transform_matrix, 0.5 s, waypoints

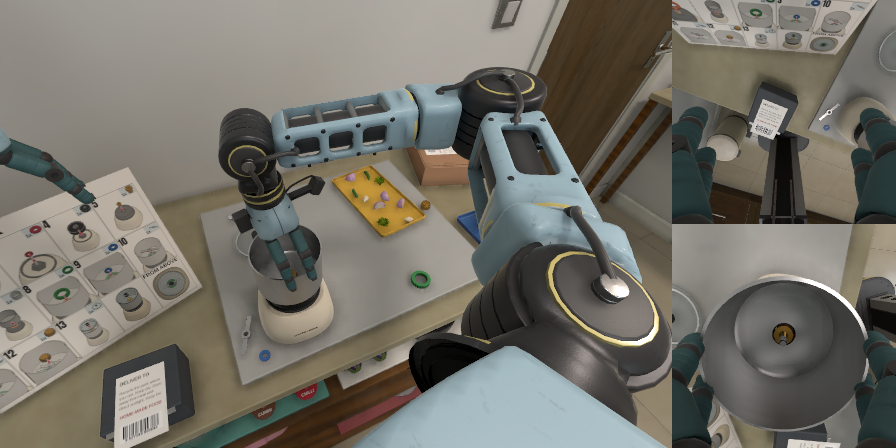R 418 -256 216, -3 -10 -100, -96 27 0, 112, tips 19 -66 130, 19 66 130, -19 65 131, -19 -66 130. L 578 0 380, 0 0 -100, 0 -100 0, 112, tips 19 66 131, 19 -66 131, -19 -66 131, -19 66 131. Base. Head -46 46. Camera 110 -61 656, 47 -50 -72, -72 -69 0
right matrix: -0.273 -0.962 -0.028 0.418 -0.957 0.274 -0.096 -0.256 0.100 0.000 -0.995 0.216; gripper: 0.112; thumb: 0.019 -0.066 0.130; index: 0.019 0.066 0.130; middle: -0.019 0.065 0.131; ring: -0.019 -0.066 0.130
left matrix: 1.000 0.000 -0.002 0.578 0.000 -1.000 0.003 0.000 -0.002 -0.003 -1.000 0.380; gripper: 0.112; thumb: 0.019 0.066 0.131; index: 0.019 -0.066 0.131; middle: -0.019 -0.066 0.131; ring: -0.019 0.066 0.131
base: 0.000 0.000 0.000
head: -0.810 0.807

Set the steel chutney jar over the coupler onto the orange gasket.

right matrix: -0.273 -0.962 -0.027 0.418 -0.957 0.274 -0.095 -0.257 0.098 0.000 -0.995 0.208; thumb: 0.019 -0.067 0.130; index: 0.019 0.067 0.130; middle: -0.019 0.067 0.131
left matrix: 1.000 0.000 -0.003 0.577 0.000 -1.000 0.002 0.001 -0.003 -0.002 -1.000 0.380
